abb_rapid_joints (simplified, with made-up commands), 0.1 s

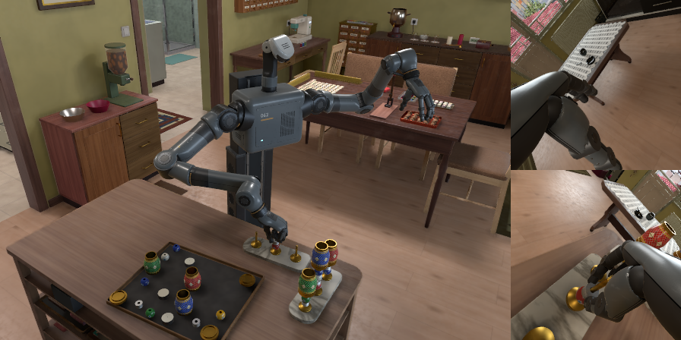R joints 4 66 -26 128 61 -52 -4, 471 -208 74, 0 1 -100, 66 75 0, 7, tips 16 31 123, 25 64 124, 6 45 64, -14 43 56. L joints 0 77 47 120 85 -103 20, 423 462 445, 0 0 -100, -100 0 0, 96, tips 17 13 122, 29 -106 123, 6 -107 125, -18 -107 121. Torso joints 676. Camera 1442 -857 1020, -76 43 -49, 49 87 2
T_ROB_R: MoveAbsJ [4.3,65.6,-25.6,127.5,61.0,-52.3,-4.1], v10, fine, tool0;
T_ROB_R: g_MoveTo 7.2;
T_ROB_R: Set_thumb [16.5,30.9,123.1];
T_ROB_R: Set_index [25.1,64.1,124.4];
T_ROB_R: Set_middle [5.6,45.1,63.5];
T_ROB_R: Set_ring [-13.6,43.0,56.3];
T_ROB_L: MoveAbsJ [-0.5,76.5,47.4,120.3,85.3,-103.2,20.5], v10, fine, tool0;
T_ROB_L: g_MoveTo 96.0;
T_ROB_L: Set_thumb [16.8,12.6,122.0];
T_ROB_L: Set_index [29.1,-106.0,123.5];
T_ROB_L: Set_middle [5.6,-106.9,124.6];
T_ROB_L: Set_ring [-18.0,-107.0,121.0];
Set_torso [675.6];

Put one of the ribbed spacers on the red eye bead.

T_ROB_R: MoveAbsJ [4.2,65.7,-25.5,127.6,61.0,-52.3,-4.0], v10, fine, tool0;
T_ROB_R: g_MoveTo 8.6;
T_ROB_R: Set_thumb [16.4,29.4,123.1];
T_ROB_R: Set_index [25.1,65.7,124.4];
T_ROB_R: Set_middle [5.6,45.2,63.5];
T_ROB_R: Set_ring [-13.4,42.6,56.7];
